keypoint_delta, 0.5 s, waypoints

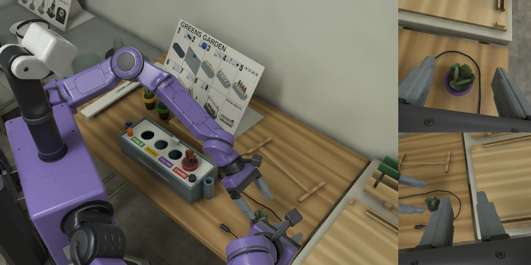R 195 825 465, 51 62 60, 76 0 -65, 32. L 164 993 649, 54 68 -49, -66 0 -75, 75. Base. Camera 1133, 0 73 68, 100 0 0

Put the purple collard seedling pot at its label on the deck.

R500500500 L509563494503499503497499496 B500500500
